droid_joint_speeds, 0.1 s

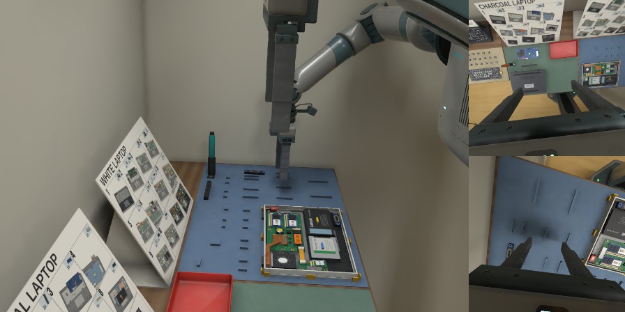R joints 42 85 -78 105 75 -57 21, 389 -578 66, 0 0 -100, -7 100 0, 77. L joints 117 43 -91 117 -64 96 -105, 486 192 513, 0 0 -100, 0 -100 0, 128. Torso joints 874. Base. Camera 550 908 736, -1 -92 -39, -100 -1 3

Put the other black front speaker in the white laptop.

[0.27, -0.13, -0.18, -0.51, 0.28, -0.02, 1.30, 0.40, 0.00, 0.00, 0.00, 0.00, 0.00, 0.00, 0.00, 0.00, 0.000, 0.000, 0.000, 0.00]
